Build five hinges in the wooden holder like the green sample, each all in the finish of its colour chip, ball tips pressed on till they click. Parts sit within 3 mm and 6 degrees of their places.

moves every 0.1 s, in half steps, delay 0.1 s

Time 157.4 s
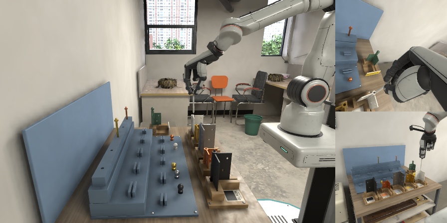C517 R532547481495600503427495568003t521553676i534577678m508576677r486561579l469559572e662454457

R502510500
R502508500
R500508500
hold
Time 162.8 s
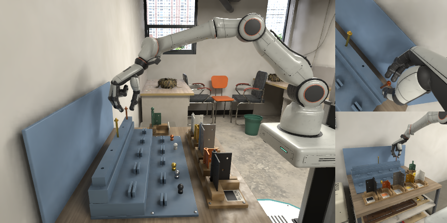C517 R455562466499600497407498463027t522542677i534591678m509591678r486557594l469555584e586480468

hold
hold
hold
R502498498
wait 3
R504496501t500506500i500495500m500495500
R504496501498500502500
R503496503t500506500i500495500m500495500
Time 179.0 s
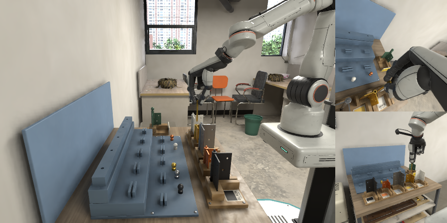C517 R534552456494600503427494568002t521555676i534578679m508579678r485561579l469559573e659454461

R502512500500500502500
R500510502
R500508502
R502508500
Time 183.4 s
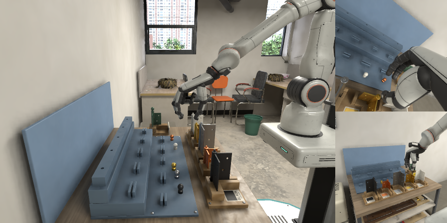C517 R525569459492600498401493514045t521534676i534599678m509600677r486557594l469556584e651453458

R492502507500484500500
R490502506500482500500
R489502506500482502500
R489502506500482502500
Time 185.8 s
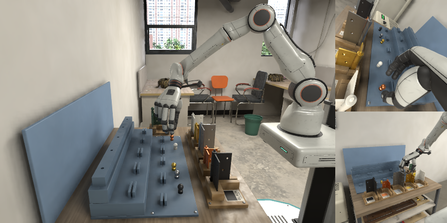C517 R507588466497600492465491407045t521534676i534599678m509600677r486557594l470555585e598471476

hold
hold
R502496500500500500500
hold
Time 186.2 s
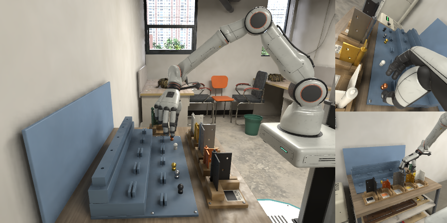C517 R507590466498600492469491405045t521534676i534599678m509600677r486557594l470555585e596473476

hold
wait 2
R500498498
hold
hold
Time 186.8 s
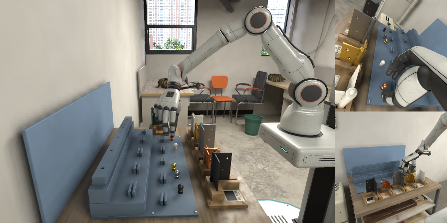C517 R507590466498600492469491405045t521534676i534599678m509600677r486557594l470555585e596473476

R502500500
R502508498t501505500i500496500m500496500
R502518498
R502524500i500496500
R504526501t500504500i500496500m500496500
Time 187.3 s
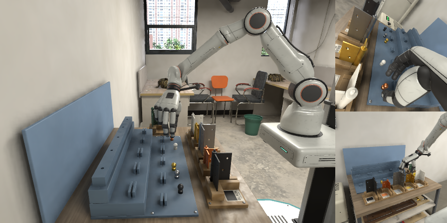C517 R507592466498600492469491405038t521537676i534596678m509597677r486557594l470555585e595474477

R504520501i500496500m500496500
R502512500t500503500i500496500
R500506500t500504500i500496500m500496500
R500504498i500496500m500496500
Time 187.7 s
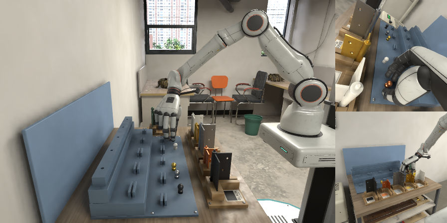C517 R507597466498600492469491405031t521541676i534592678m509593677r486557594l470555585e593475477

R502504498t500504500i500495500m500496500
Rt500504500i500495500m500496500
Rt499504500i500495500m500496500
Rt499505500i500495500m500496500
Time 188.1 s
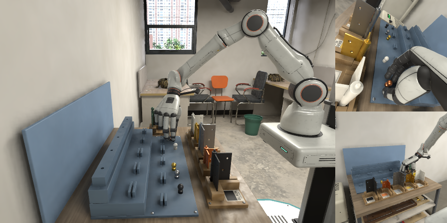C517 R507597466498600492469492405022t522544677i534586678m509588677r486557594l470555585e593475477

Rt500505500i500495500m500496500
Rt500505500i500495500m500496500
Rt500505500i500495500m500496501
R502502498t500506500i500495500m500496501
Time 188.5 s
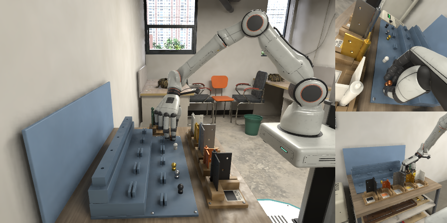C517 R507597466498600492469492405012t521548677i534580678m509583677r486557594l470555585e593475477

R502500498t500506500i499494500m500495500
R502494498t500501499i499500499m500497499
R503472497498502500500t500507497i499497498m500497498r500501499l500500499
R504444493500504500500t501514495i499495497m500495497r500500496l500500497
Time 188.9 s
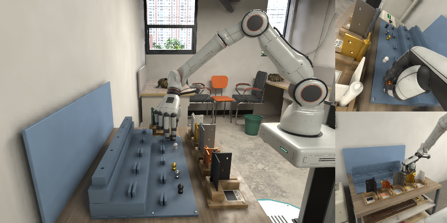C517 R507597466498600492469492405007t521550678i534577679m509579679r486557594l470555585e593475477

R511418480500506502500t501518495i498493498m499494497l501500496
R520408463500508500500t501515496i498493498m499493497r500500496l501501496
R529418441500508500500r500500496l501501496
R535434422500508500500i498492497r500500496l501501496
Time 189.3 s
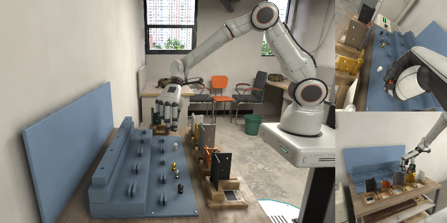C517 R509582462497600492465491407002t521554676i534577678m508579678r486557590l470556581e602467473

R542448411500510500500r500501496
R545454407498510500500t502513496r500501496l500501497
R545458407498508500500
R544460409498508500500r500501496l500501497
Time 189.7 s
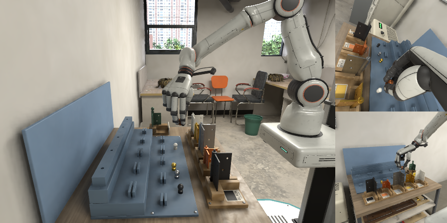C517 R517570444496600493458492410002t521554676i533576678m508579678r486557585l470557577e618459464

R545458407498508500500
R545458405498508500500r499501497l500501498
R545464405498508500500
R544478411498508500500r499502498l500501499
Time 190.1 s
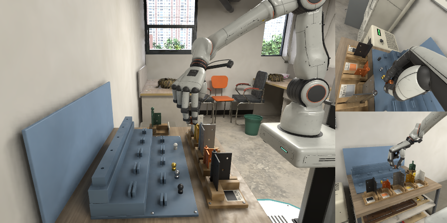C517 R527561423496600493452492412002t521554676i533576678m508579678r486558581l470558574e633454458

R536510428498508502500
R526542446498508502500
R514552472t501513496r500502499
R506544491498502500500
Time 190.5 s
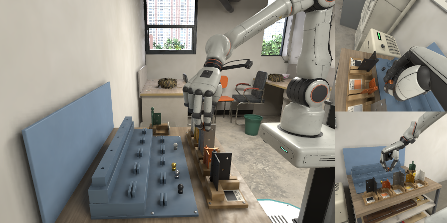C517 R534563407496600494447492416002t521554676i533576678m508579678r486560580l469559573e641453457

R502526500498502502500
hold
hold
hold
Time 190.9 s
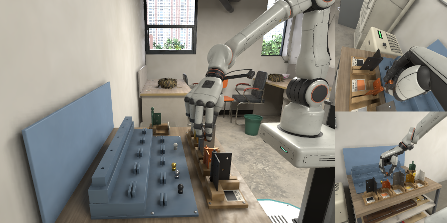C517 R535569405496600493446492416002t521554676i533576678m508579678r486561579l469559573e638454456

hold
hold
R499498504
hold
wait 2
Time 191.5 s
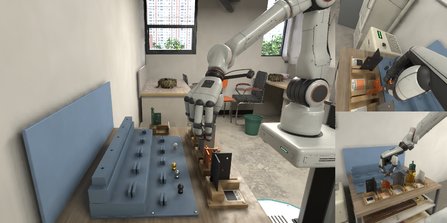C517 R535569406495600493446491416002t521554676i533576678m508579678r486561579l469559573e638454456

R502502500
R504506501502500498500
R504510501
R502510500
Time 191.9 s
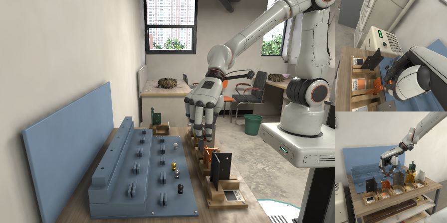C517 R535570406496600494446492416002t521554676i533576678m508579678r486561579l469559573e638454456

R503510503
R503510503502500498500
R503510503
R502508500
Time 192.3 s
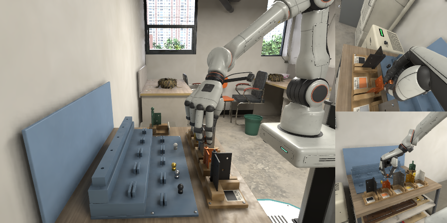C517 R536572406497600494446493416002t521554676i533576678m508579678r486561579l469559573e637454456

R502508500
R502508500
R502510502
R502508502
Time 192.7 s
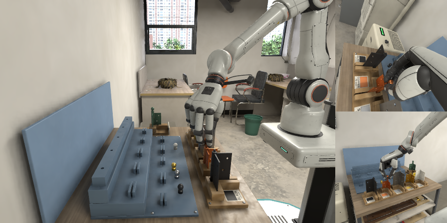C517 R536575406497600495446494416002t521554676i533576678m508579678r486561579l469559573e635454455

R502508502
R502496500
hold
hold
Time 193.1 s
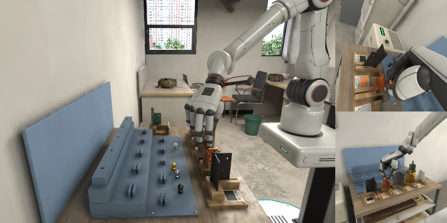C517 R536575406497600495446494416002t521554676i533576678m508578678r486561579l469559573e635454455

hold
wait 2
R502502502
R502506502
R502510502
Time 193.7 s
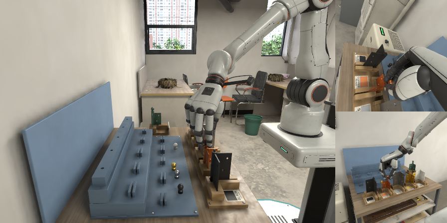C517 R536575406497600495446494416002t521554676i533576678m508578678r486561579l469559573e635454455

R502512502
R502516502
R502518500
R502520502
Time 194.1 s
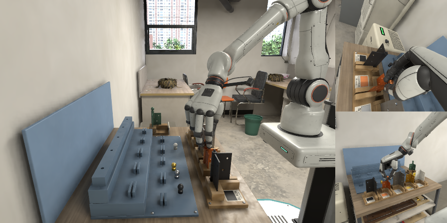C517 R536576406497600495446494416001t521554676i533576678m508578677r486561579l469559573e634454455

R502518502
R502516502
hold
hold
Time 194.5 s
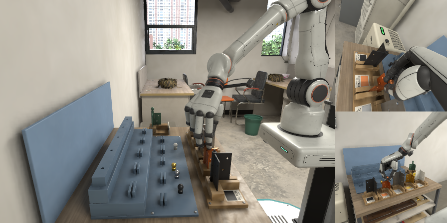C517 R536577406496600494446493416001t521554676i533575677m508578677r486561579l469559573e633454455

hold
R504506501t501507498i499497499m500497499
R504498501t500501500i500499500m500499500
R502498500t500499500i500501500m500501500
R502498502t500498500i500502500m500502500
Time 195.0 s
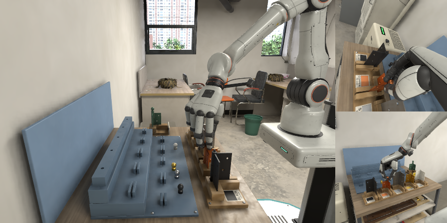C517 R536577406497600495446494416003t521553677i534576678m508578677r486561579l469559573e634454455

R502498502t500498500i500502500m500503500
R502494502t500497500i500503500m500503500
R500474500t500492500i500510499m500510500r500498505l500499502
R497452497t501487500i500516500m500515500l501497508
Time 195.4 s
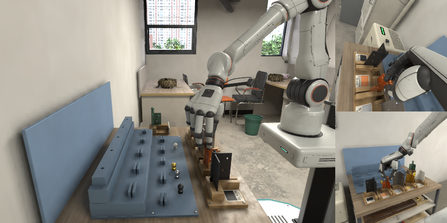C517 R536576406497600495446494416009t521550677i534579678m508582677r486561580l469559573e634454455

R484448480500498500500t501485500i500518500m501519500r500497510l500499506
R466458460500496500500i500513501m501511501l500499503
R452486438500496500500r500500505l500500502
R442510428498496502500i500502500m500499500r500500503l501500502
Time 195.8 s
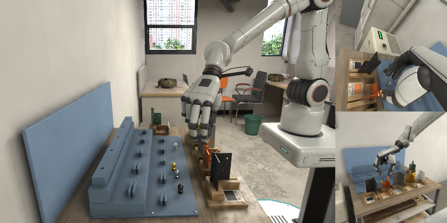C517 R531567400497600495447494415043t522535677i534598678m509600678r486557590l469557579e635454455

R439524423498494502500r500500503l501500502
R438526425l500500502
R443540430495496503500r500500502l500500502
R454554441495496503500l500500502
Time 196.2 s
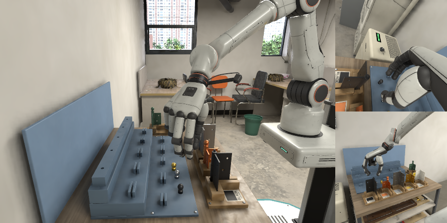C517 R518572383498600495450495414044t521534677i534599678m509599678r486557593l469557581e619459448

R468564460495496503500
R482560478l501499501
R493552492497498505500l501499501
R498540500
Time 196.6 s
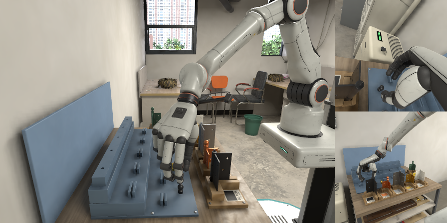C517 R511586375498600494453493412044t521534677i534599678m509599678r486558594l469556583e605466442

R502522502l500499501
hold
R502498502
hold
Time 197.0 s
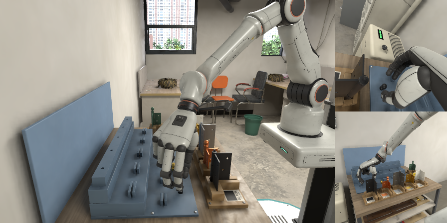C517 R511590375496600493453492412044t521534677i534599678m509599678r486557594l469555584e603468441

R502500502t500503500i500498500m500498500
R503508503t500505500i500496500m500495500
R507518504498500500500t500505500i500496500
R507524504t500505500i500496500m500495500
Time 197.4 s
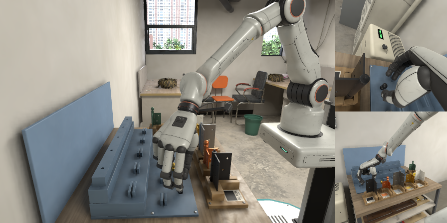C517 R511591375496600493453492412040t522536677i534598678m509597678r486557594l469555584e602468441

R503524503t500504500i500496500m500495500
R502518502t500504500i500496500
R502512502t500504500i500496500m500495500
R502506502t499504500i500496500m500495500
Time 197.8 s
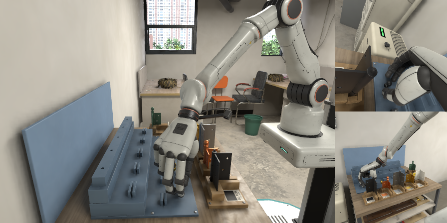C517 R512597375497600492453491412029t522541677i534592678m509591678r486557594l469555584e600470440

R503504503t499504500i500496500
Rt499504500i500496500m500495500
Rt500505500i500496500m500495500
Rt500505500i500496500m500495500
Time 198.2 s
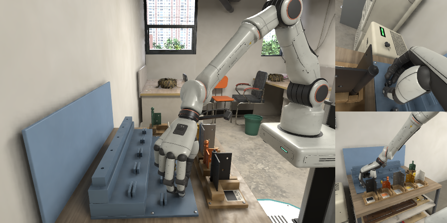C517 R512597376496600492453491412020t521545677i534588678m509586678r486558594l469555584e600470440

Rt500505500i500495500m500495500
Rt500505500i500495500m500495500
Rt500506500i500495500m500495500
Rt500506500i500495500m500495500
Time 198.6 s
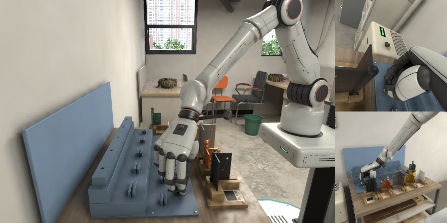C517 R512597376496600492453492412009t522550677i534581678m509579678r486557594l469555584e600470440

Rt500503499i500499500m500499500
R500500500t500508497i499497499m500497498r500500498l501501499
R502494500t501514495i498495497m499495496r500500496l501501496
R502470500t501516494i498493497m499493496r500500496
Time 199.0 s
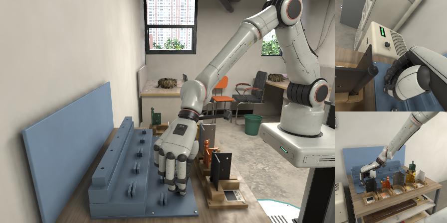C517 R512597376497600492453492412006t522551677i534580678m509577678r486558593l469555584e600470440

R504442501t501514495r500500496l501501496
R509416504500502500500i499491497r500500496l501501496
R519402506500504500500r500500496
R537398510500506500500i498491497r500501496l500501497
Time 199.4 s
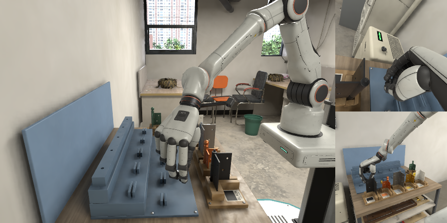C517 R513584376496600492452491413000t521555676i534580678m508575676r486557587l470557578e605466442

R554408514500506498500r500501496l500501497
R568418517500506498500
R574428518502506498500m500496499r499501496l500501497
R566444516502504498500
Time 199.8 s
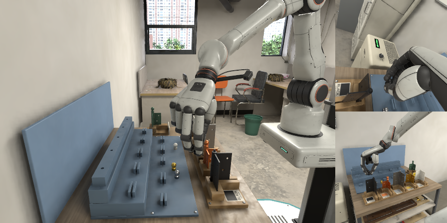C517 R525565378495600492448490415000t521555676i534580678m508575676r486558583l470558575e623457448

R553460511500502498500
R539488510500502498500r500502498l500501499
R527510508
R516512503
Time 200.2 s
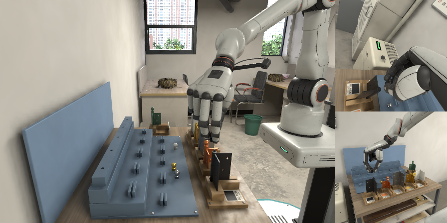C517 R535559381494600492446490416000t521555676i534580678m508574677r486560580l469559573e637454453

R506504501500500498500
R502498502
hold
hold
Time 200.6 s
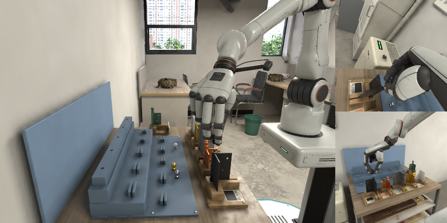C517 R536560381495600492446491417000t521555676i534580678m508574677r486560580l469560572e638454453

R502504502
R501508504502500498500
R503510505
R501508504
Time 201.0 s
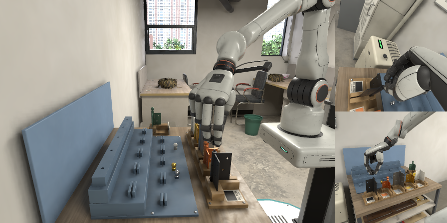C517 R536562381496600494446493416000t521555676i534580678m508574677r486560580l469560572e637454453

R503508505502500500500
R501508504
R502510502
R502510502
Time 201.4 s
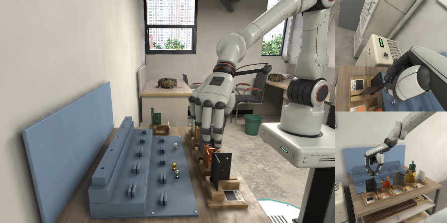C517 R536564382496600495446493416000t521555676i534580678m508574677r486560580l469560572e637454453

R502508502
R502508502
R502508502
R502498502
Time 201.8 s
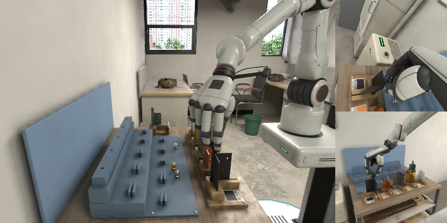C517 R536566382496600495446493416000t521555676i534580678m508574677r486560580l469560572e636454452

hold
hold
hold
Rt500511497i498490496r499501499
hold
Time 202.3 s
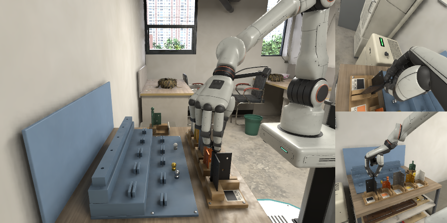C517 R536566382496600495446493416000t521555676i534580678m508574677r486560580l469560572e636454452

hold
R502500502
R502502500
R502506500
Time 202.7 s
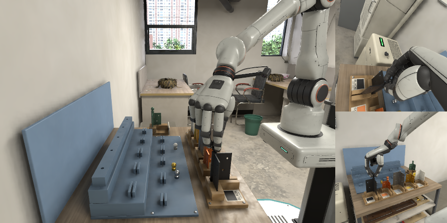C517 R536566382496600495446493416000t521555676i534579677m508574677r485561579l469560572e636454452

R502512502
R502514502
R502516502
R502518502
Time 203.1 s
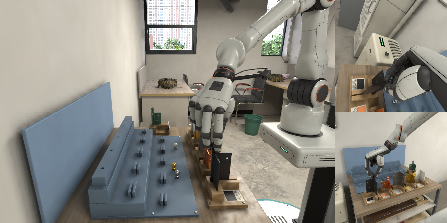C517 R536567382496600494446493416000t521555676i534578677m508574677r485561579l469560572e635454452

R503520503
hold
R503514503t502512496m501498499
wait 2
R503506503t501509498i498495499m500499500
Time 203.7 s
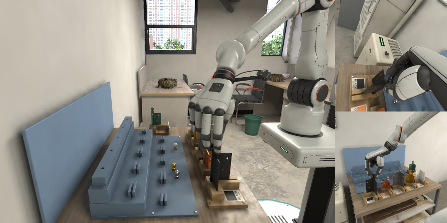C517 R536568382496600494446493416000t521555676i534578677m509574676r485561579l469560572e635454452

R503498503t500503499i499498499
R502498502t500499500i500500499m499500500
Rt500498500i500500499m500501500
Rt500498500i500501500m500502500
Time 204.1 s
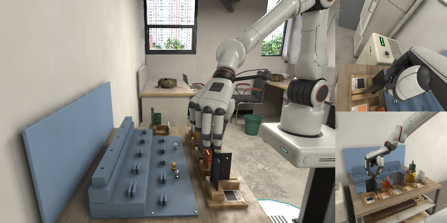C517 R536568382496600495446493416001t521554676i534580677m509574677r485561579l469560572e635454452

R502494502t500498500i500502500m500503500
R502474502t500493500i500507500m500510500r500499502l500499502
R497456503t500488500i500513500m500515500r500498506l501497504
R481454510500496500500t500484500i499518500m500526500r500498505l501497508
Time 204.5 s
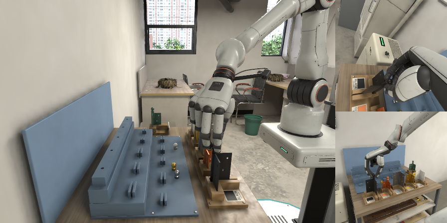C517 R536567382496600495446494416006t521552676i534582677m508577676r485561579l469560572e636454452

R461470518500490500500t501487500i499515500m500518501r500498509l501499504
R439504526500486500500i499506501m500509502r500500506l500500502
R428538529498486498500i500500501m500499501r500501505l500500502
R426556529498486498500r500500503
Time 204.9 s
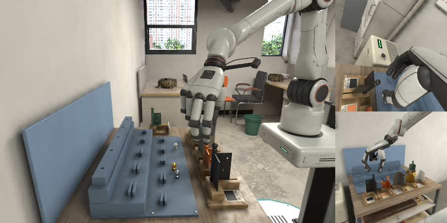C517 R528560385496600494451493413045t521535676i533601677m508602677r486558589l469557579e631455452

R430560530498486502500l501500502
R441568526498486502500r500499502l501500502
R455574521498486502500r500499502l501500502
R473570512498488502500l500500502
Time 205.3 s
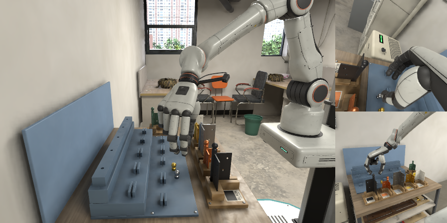C517 R513574391498600493461493408044t522534676i534599678m508599678r486558592l469557581e611462449

R486560509499492504500l501499502
R495546505499494504500
R500536502500496502500
R502520502
